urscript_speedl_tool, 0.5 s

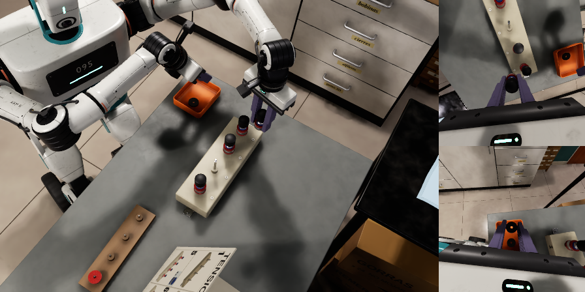R 16 1038 858, 42 82 39, 68 0 -73, 31. L 171 991 666, 0 100 0, -70 0 71, 29. Base. Camera 1135, 5 86 51, 100 -6 0

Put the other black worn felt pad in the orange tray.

speedl(in_tool([-0.069, 0.001, 0.101, 0.00, 0.00, 0.00]), a=5) # right
rq_move(255) # right
speedl(in_tool([0.000, 0.000, 0.000, 0.00, 0.00, 0.00]), a=5) # left
rq_move(255) # left
set_base([0.000, 0.000, 0.000])
